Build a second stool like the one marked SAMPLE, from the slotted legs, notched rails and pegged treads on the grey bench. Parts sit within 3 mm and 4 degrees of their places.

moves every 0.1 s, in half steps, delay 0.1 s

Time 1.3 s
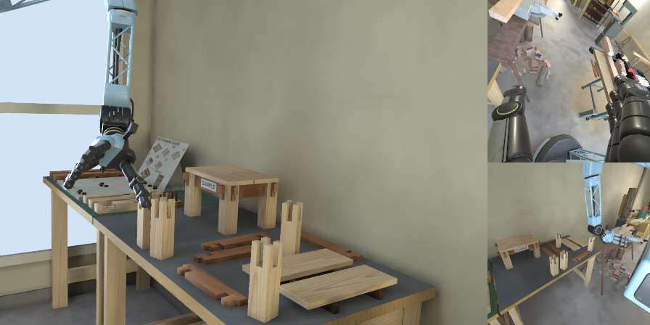C509 R427561521522551417422458454152t500408676i530590678m500590678r470590678e401414604

hold
R503498499503498499500t500503500i500497500m500497500r500497500
R505494499509496501500t500507500i500493500m500493500r500493500
R513486498517494498500t500510500i500490500m500490500r500490500
R521474496524492498500t500510499i500490499m500490499r500490499
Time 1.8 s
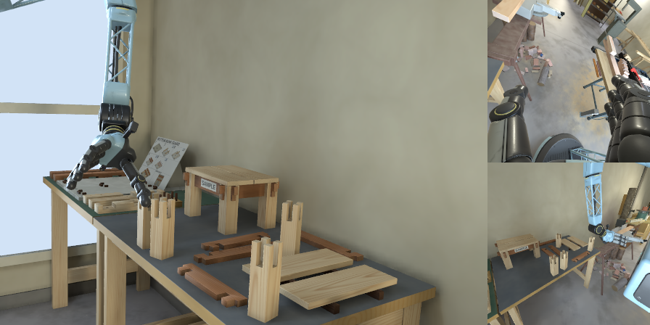C509 R428560521523554419422460451149t500413677i530585679m500585679r470585679e400412603

R536460493534486497500t500509499i500490499m500490499r500490499e470410443
R548446493539482497500t500508500i500490500m500490500r500490500e462392422
R558432492541482496500t500507500i500489500m500489500r500489500
R564424489540482495500t500507500i500489500m500489500r500489500
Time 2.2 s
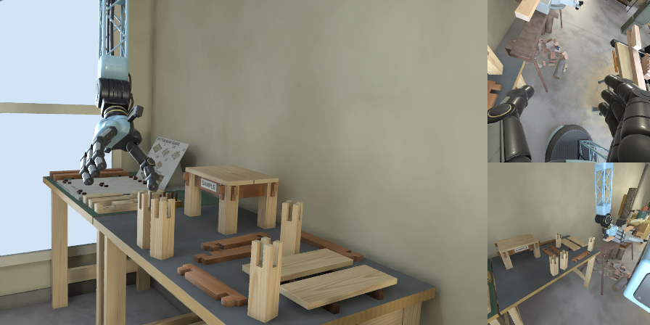C509 R436552520531570436427474436125t500423676i530572678m500572678r470572678e395396592

R568422486537480496500t500507500i500489500m500489500r500489500e444400389
R562428490530482497500t500507499i500489500m500489500r500489500e447420404
R554438495524486498500t500508499i500488500m500488500r500488500e454438416
R540456498515490497500t500509500i500495500m500495500r500495500
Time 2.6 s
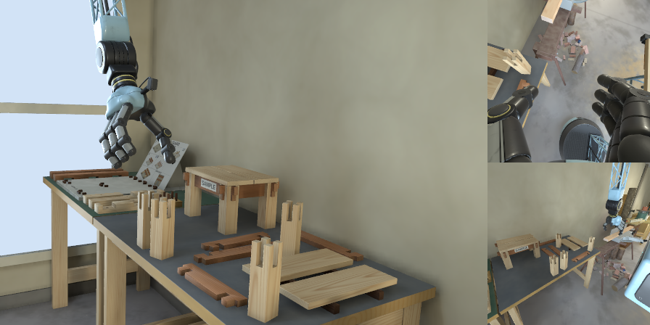C509 R449538519539581457435492425104t500431676i530558678m500558678r470558678e385377572

R525472496510494499500t500510500i500495500m500495500r500495500
R512488500t500510500i500496500m500496500r500496500
Rt500510500
Rt500503500i500497500m500497500r500497500
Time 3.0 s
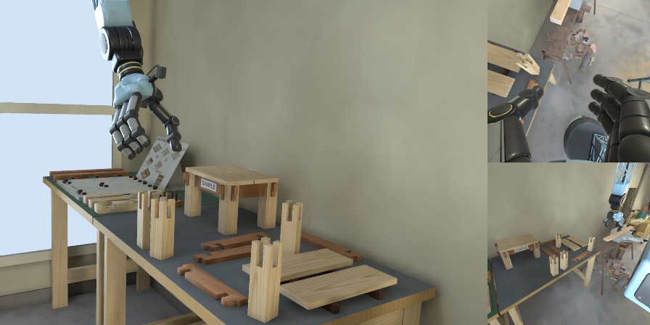C509 R453533518541584464438497422087t500442676i530552678m500552678r470552678e381371565

Rt500498500i500499500m500499500r500499500
Rt500500499
R500502500t500504500
R500510500t500511500i500495500m500495500r500495500e501508494
